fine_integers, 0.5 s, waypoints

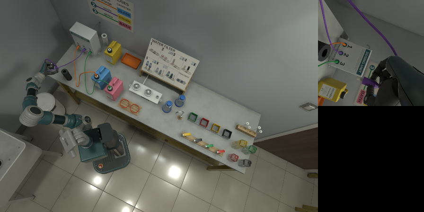R 145 -627 1068, -93 -17 -33, 16 -99 5, 2, tips 18 35 105, 18 59 107, 7 45 63, -11 43 56, -22 42 51. Base. Camera -202 278 2400, -21 -28 -94, -94 31 12
14489,-62696,106843,24484,1552,-17308,164,1787,3549,10534,1830,5917,10701,675,4508,6261,-1053,4252,5562,-2213,4169,5083,0,0,0

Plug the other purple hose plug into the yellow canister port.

8604,-67409,111915,24563,2296,-17089,0,2085,5649,9160,2316,3826,9304,677,4426,6318,-981,4206,5611,-2144,4083,5163,39,-35,-5
